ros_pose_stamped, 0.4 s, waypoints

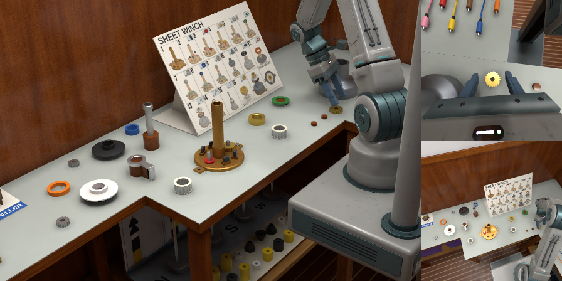R 345 -284 47, -48 -10 -87, -22 98 1, 57. Base. Camera -462 1132 806, 60 -64 -49, -74 -67 -4
pose: {position: {x: 0.3446, y: -0.2837, z: 0.0474}, orientation: {x: 0.106, y: -0.961, z: 0.024, w: 0.253}}
gripper: {position: 0.0572}
base: {forward: 0.0000, left: 0.0000, turn_left: 0.000}

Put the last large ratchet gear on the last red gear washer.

pose: {position: {x: 0.3465, y: -0.2819, z: 0.0189}, orientation: {x: 0.105, y: -0.961, z: 0.024, w: 0.253}}
